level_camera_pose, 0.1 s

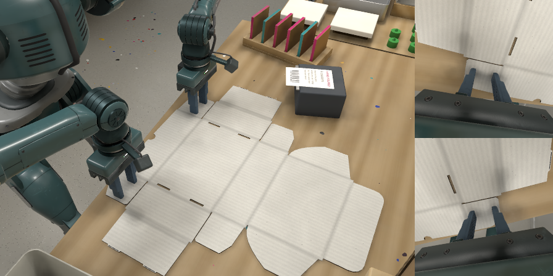R -174 645 498, 1 100 0, -49 0 -87, 34. L -25 645 756, 2 100 -1, -49 0 -87, 34. Base. Camera 660, 0 71 70, 100 0 0
R457661375501600500451500413034 L494661439502600499451500413034 B500500500

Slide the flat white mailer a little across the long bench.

R453663374499600500450499413036 L491664438501600500450500413036
